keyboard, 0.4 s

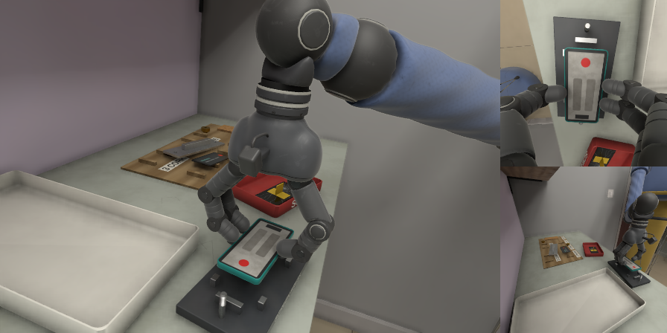R 40 254 346, -1 100 -1, -89 -1 46, 48, tips 0 -36 161, 15 35 161, -15 35 161. Base. Camera 318, 4 39 92, 99 -11 0

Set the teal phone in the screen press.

> a3 f19 s5 x15
